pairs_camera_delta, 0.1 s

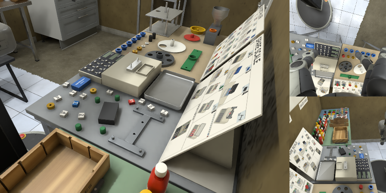R -242 -424 785, -7 77 63, 29 -59 75, 119, tips 0 -75 176, 30 125 157, 0 67 178, -30 125 157. Camera 470, 7 -77 -63

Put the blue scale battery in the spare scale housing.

position x=-1 y=+35 z=-6 rotation rx=+0.6 ry=-7.0 rz=-5.7 grip=-17 thumb thumb_x=+0 thumb_y=+7 thumb_z=+0 index index_x=+0 index_y=+0 index_z=+0 middle middle_x=+0 middle_y=-12 middle_z=+0 ring ring_x=+0 ring_y=+0 ring_z=+0
